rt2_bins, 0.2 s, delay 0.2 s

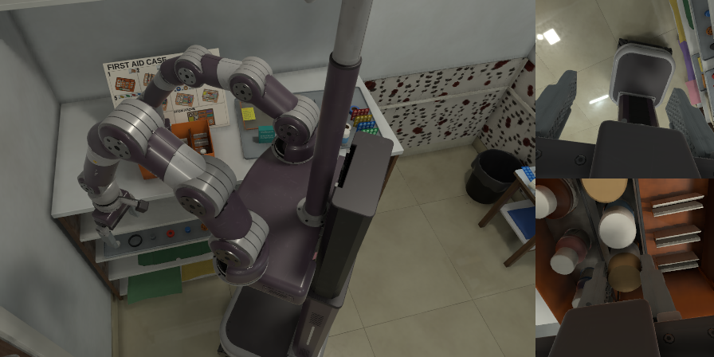R 551 -202 81, 0 1 -100, -83 -56 -1, 32. L 419 179 212, 0 0 -100, 0 -100 0, 94. Base. Camera -130 559 1168, 20 -57 -80, -93 -36 2

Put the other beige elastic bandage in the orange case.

0 128 128 124 128 128 128 196 128 128 128 128 128 128 0 128 128 128
